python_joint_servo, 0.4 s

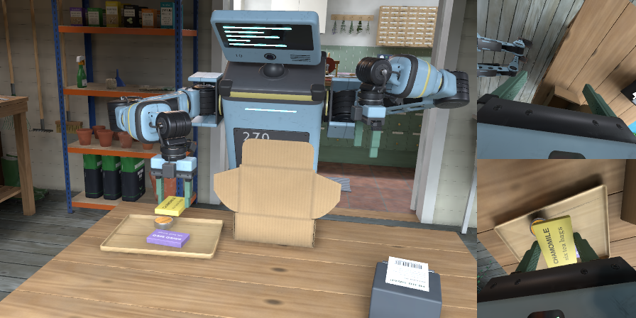R joints 114 38 -83 92 86 -94 55, 559 -209 85, 1 0 -100, 4 100 0, 63. L joints 151 63 -99 123 113 -99 -15, 392 288 229, -2 0 -100, 97 26 -2, 110. Torso joints 380. Camera 1634 141 513, -95 -16 -26, -17 98 3
right.servo_j([1.990, 0.672, -1.440, 1.601, 1.498, -1.639, 0.964])
right.gripper.move(0.063)
left.servo_j([2.628, 1.107, -1.724, 2.143, 1.979, -1.730, -0.261])
left.gripper.move(0.110)
torso.move(0.380)

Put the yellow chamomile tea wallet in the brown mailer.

right.servo_j([2.004, 0.548, -1.422, 1.763, 1.533, -1.683, 1.236])
right.gripper.move(0.062)
left.servo_j([2.628, 1.108, -1.724, 2.142, 1.978, -1.730, -0.262])
